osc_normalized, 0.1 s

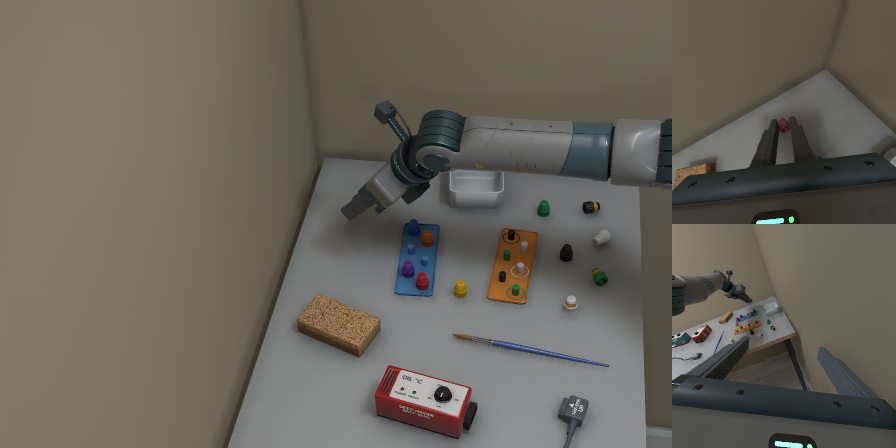R 487 -53 183, 64 65 -41, 52 -76 -40, 128. L 818 590 65, 57 29 -77, 47 -88 1, 21. Camera -271 1061 1113, 69 -27 -67, -43 -90 -7

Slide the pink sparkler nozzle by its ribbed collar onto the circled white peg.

[0.000, 0.000, 0.000, 0.000, 0.000, 0.000, -1.00, -0.084, -0.039, 0.026, -0.003, -0.022, -0.109, 0.77]
